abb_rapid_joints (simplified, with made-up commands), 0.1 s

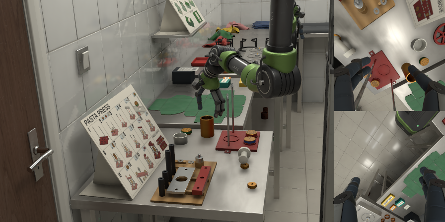R joints 85 11 114 -29 -96 -141, 65 -680 1109, 0 0 -100, 70 71 0, 126, tips 0 -75 146, 12 74 147, -12 74 147. L joints -54 -4 102 -14 -57 -159, 356 -120 944, 4 -4 -100, 80 -60 6, 82, tips 0 50 146, 12 -48 147, -12 -49 147. Torso joints 787. Base. Camera 37 1556 1522, 26 -91 -32, -96 -26 -7
T_ROB_R: MoveAbsJ [85.2,10.7,114.4,-29.3,-95.6,-141.1], v10, fine, tool0;
T_ROB_R: g_MoveTo 126.1;
T_ROB_R: Set_thumb [0.0,-74.9,145.6];
T_ROB_R: Set_index [11.5,73.7,146.7];
T_ROB_R: Set_middle [-11.5,73.7,146.7];
T_ROB_L: MoveAbsJ [-54.1,-3.9,101.9,-14.0,-56.7,-159.1], v10, fine, tool0;
T_ROB_L: g_MoveTo 81.5;
T_ROB_L: Set_thumb [0.0,50.1,145.9];
T_ROB_L: Set_index [11.5,-48.4,146.5];
T_ROB_L: Set_middle [-11.5,-48.6,146.7];
Set_torso [787.2];
Set_base [0.0,0.0,0.0];

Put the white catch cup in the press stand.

T_ROB_R: MoveAbsJ [85.2,10.6,114.4,-29.3,-95.6,-141.1], v10, fine, tool0;
T_ROB_R: Set_middle [-11.5,73.6,146.8];
T_ROB_L: MoveAbsJ [-49.1,7.2,83.4,-12.6,-53.8,-159.5], v800, fine, tool0;
T_ROB_L: g_MoveTo 81.8;
T_ROB_L: Set_index [11.5,-48.8,146.5];
T_ROB_L: Set_middle [-11.5,-48.9,146.7];
Set_base [-0.1,0.0,0.0];
